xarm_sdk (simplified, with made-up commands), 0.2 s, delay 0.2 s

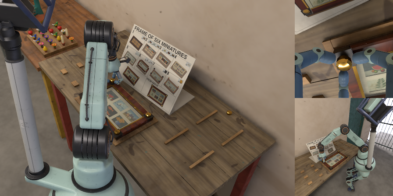R 504 155 41, 0 1 -100, -99 -12 0, 31, tips 0 -23 132, 20 12 132, -21 12 132. Base. Camera -608 -363 1075, 70 20 -69, 29 -96 1
arm.set_servo_cartesian([504.1, 154.9, 41.4, -179.8, 0.5, -82.8])
arm.set_gripper_position(188)
arm.move_thumb(0.0, -23.5, 132.4)
arm.move_index(20.4, 12.3, 132.5)
arm.move_middle(-20.9, 11.5, 132.2)
base.move(0.0, 0.0, 0.0)

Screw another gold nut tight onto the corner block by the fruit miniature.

arm.set_servo_cartesian([504.2, 154.8, 41.4, -179.9, 0.5, -82.8])
arm.set_gripper_position(136)
arm.move_thumb(0.0, -18.5, 132.4)
arm.move_index(16.4, 9.3, 132.5)
arm.move_middle(-16.9, 9.5, 132.2)
base.move(-0.2, 0.1, 0.0)
